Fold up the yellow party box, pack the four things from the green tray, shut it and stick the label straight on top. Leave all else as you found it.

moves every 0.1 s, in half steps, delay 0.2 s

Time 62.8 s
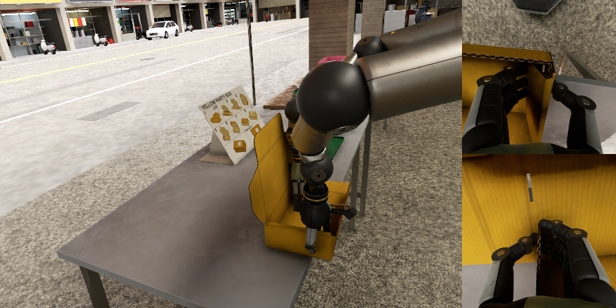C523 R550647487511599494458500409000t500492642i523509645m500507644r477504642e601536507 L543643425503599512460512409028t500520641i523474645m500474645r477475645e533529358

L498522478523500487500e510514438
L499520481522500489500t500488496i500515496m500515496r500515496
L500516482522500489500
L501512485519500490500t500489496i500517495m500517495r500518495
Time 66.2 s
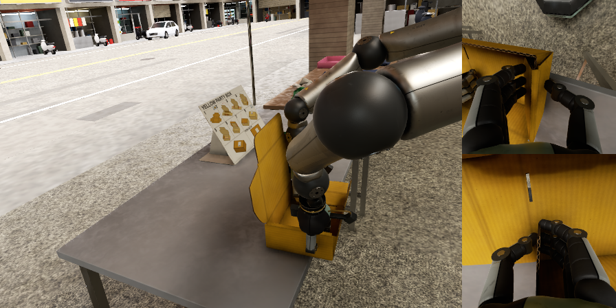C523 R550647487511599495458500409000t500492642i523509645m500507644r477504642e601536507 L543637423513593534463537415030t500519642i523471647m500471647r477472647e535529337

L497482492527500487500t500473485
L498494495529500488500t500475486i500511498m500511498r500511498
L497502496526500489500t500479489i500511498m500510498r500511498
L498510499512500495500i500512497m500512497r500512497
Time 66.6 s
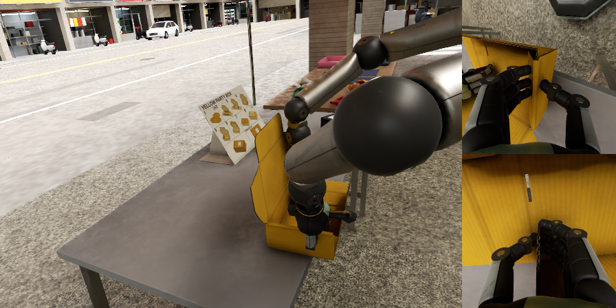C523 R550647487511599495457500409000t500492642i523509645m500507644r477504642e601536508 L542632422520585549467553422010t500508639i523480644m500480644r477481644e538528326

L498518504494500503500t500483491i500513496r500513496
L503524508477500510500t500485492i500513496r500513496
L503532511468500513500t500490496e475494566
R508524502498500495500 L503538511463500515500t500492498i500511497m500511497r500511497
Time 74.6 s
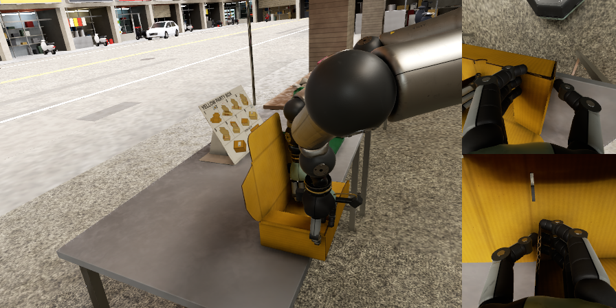C523 R549647488511599495457500410000t500492642i523510645m500507644r477503641e601536507 L545630424509597523460525412056t500536645i523472645m500463647r477462647e533523342

R512506495496498491500 L493544514472496515500i500498501m500505500r500505500
R512500495 L496538507486496511500t500500499i500504500m500505500
R509496491497498494500 L499528502492496507500t500499500r500501500
R507494490497498494500 L500514500t500488500i500503500m500503500r500502500
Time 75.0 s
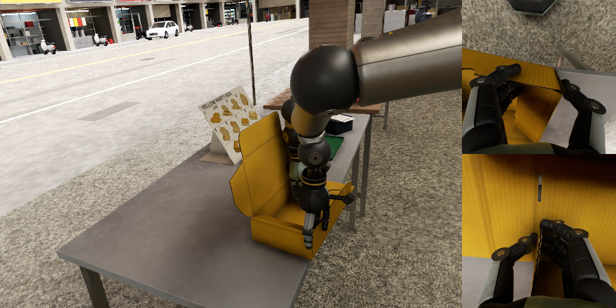C523 R549647489515599494457501410000t500492642i523511646m500507644r477502642e600536506 L543636427500600502458502409063t500545645i523463647m500464646r477463647e533524364

R507496490 L498512499t500474496i500508498m500509498r500508498
Rt500524485r500493496 L497518496t500462491i500513497m500515497r500515497
L496522498t500464490i500514497m500514497r500516497e503510508
L499524502t500465489i500518497m500516497r500518497e503512511
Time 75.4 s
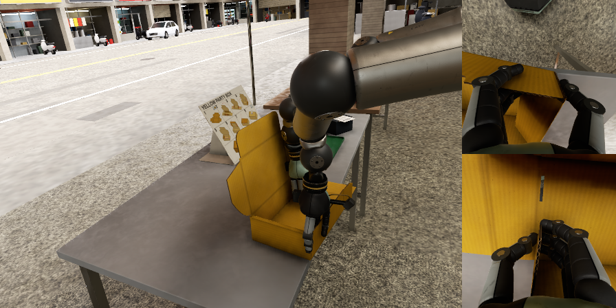C523 R550645489517598493457501410000t500491642i523511646m500507644r477502643e599536505 L542639427498600500458499409053t500541644i523468646m500470646r477467646e534526367

R504500488498498499500r500496498 L502520505500498500500t500472490i500517497m500515496r500517496e504514513
L503518506497498501500t500476492i500515498m500514497r500516496e506514523
Ri500481492r500499500 L502516505495498502500t500481495m500511498r500513497
L502514505494500503500t500486497i500504501m500506500r500509499
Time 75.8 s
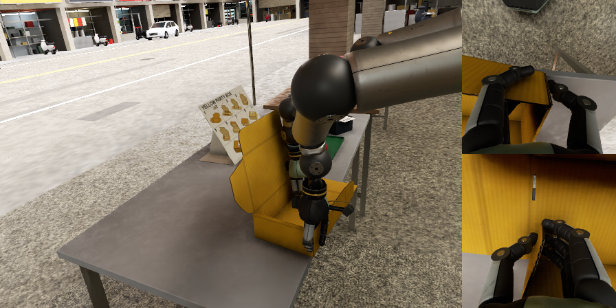C523 R550645489518598493456501410000t500491642i523514646m500507644r477498641e599536505 L542643425498600498459497409013t500518639i523486643m500487642r477483643e534527367

L503514504t500489498i500501501m500502501r500504500
L504516502t500491498i500499501m500500501r500502500
L501514498507498495500t500492498i500498501m500499501r500501501
L501510494519498490500t500490497i500499500m500501500r500502500
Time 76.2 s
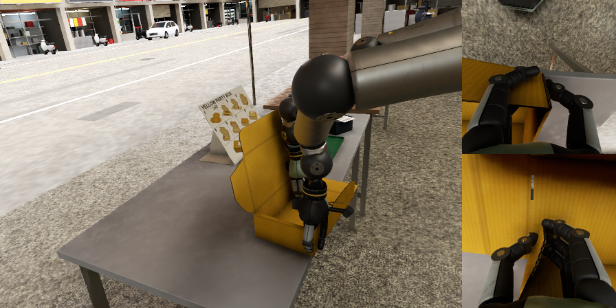C523 R550645489518598493456501410000t500491642i523513646m500507644r477498641e599536505 L541644425495600495458494409006t500515641i523491643m500492643r477488643e534528371

L500508491524498488500t500486495i500503499m500503499r500505499
L499506488527498487500t500483492i500506497m500506497r500509496
L499506488528498485500t500483492i500507497m500508497r500510496
L499506488528498485500t500480491i500509498m500514495r500516494
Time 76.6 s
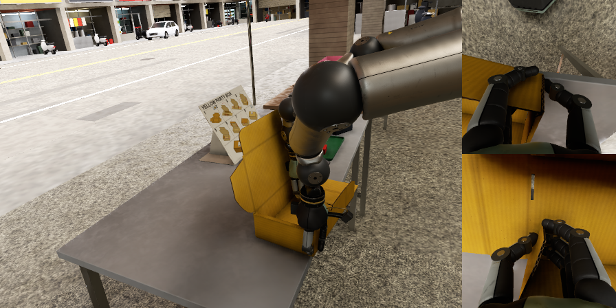C523 R550645489518598493456501410000t500491642i523514646m500507644r477498641e599536505 L541645424502600508458508409005t500513640i523491643m500490643r477487644e533529361

L499506493527498487500t500482492i500506499r500517494
L500504496526498489500m500516494r500519493
L502502496526498489500t500483492i500503499m500518492r500520491
L502502496523498490500r500521491
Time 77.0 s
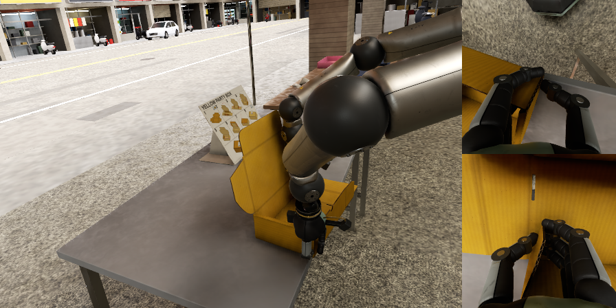C523 R550645488518598493456501410000t500491642i523513646m500507644r477499641e599536505 L540645423512595528461531413003t500509639i523500641m500489645r477485646e534531344

L501500498516498495500
L502500501
L503500504504498500500
hold
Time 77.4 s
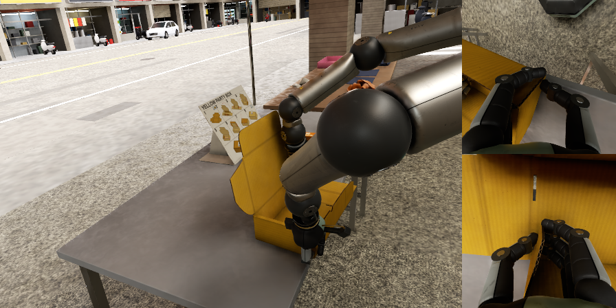C523 R550645488518598493457501410000t500491642i523513646m500507644r477499641e599536505 L540645422517590540463543418003t500509639i523502640m500489645r477486646e536533335

hold
R508502493t500520489i500484494m500491496r500501501 L513500500t500489496i500498501m500514494r500516493
R511502492t500516492i500486495m500493497r500503502 L523500494t500493498i500496502m500512495r500514494e502500492
R514500491t500514493i500488495m500494498r500504502 L527502491t500496500i500494503m500510496r500513495
